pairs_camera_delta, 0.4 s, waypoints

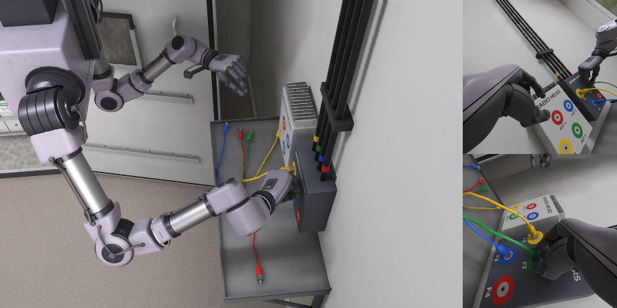R 162 97 1192, 67 25 70, 8 -96 27, 4, tips 14 32 124, 21 58 125, 5 45 63, -12 43 55, -28 40 51. L 37 -192 1340, 64 77 9, -37 20 91, 13, tips 15 -27 125, 22 -66 125, 5 -44 74, -11 -40 66, -27 -37 60. Base. Camera 1211, -1 -62 -79

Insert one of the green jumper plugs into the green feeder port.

R: position x=+0 y=+0 z=+0 rotation rx=-0.1 ry=-0.1 rz=-0.1 grip=+9 thumb thumb_x=+1 thumb_y=-6 thumb_z=+0 index index_x=+1 index_y=+7 index_z=+0 middle middle_x=+0 middle_y=-1 middle_z=+5 ring ring_x=+0 ring_y=-1 ring_z=+4 little little_x=+0 little_y=-1 little_z=+3 | L: position x=+0 y=+0 z=+0 grip=-1 thumb thumb_x=+0 thumb_y=+0 thumb_z=+0 index index_x=+0 index_y=+0 index_z=+0 middle middle_x=+0 middle_y=+0 middle_z=+0 ring ring_x=+0 ring_y=+0 ring_z=+0 little little_x=+0 little_y=+0 little_z=-1 | base forward=+0 left=+0 turn_left=+0.0
